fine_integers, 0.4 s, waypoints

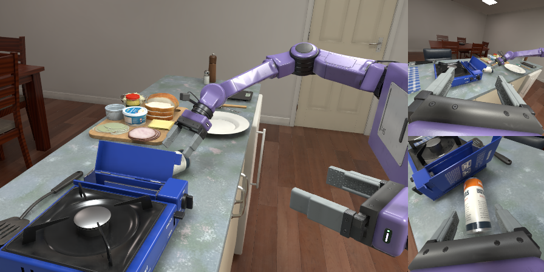R 688 -69 82, 40 64 -66, 85 -53 0, 83. L 346 387 274, 83 -56 -7, -56 -83 -3, 94. Camera 432 823 522, 17 -90 -39, -98 -21 5
68780,-6868,8151,-22234,-12286,-10130,8300,34565,38692,27355,19589,-6271,18423,9400

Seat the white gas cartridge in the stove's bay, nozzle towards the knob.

70089,-4325,3775,-22406,-12335,-10012,8300,34521,38666,27381,19579,-6279,18426,9400
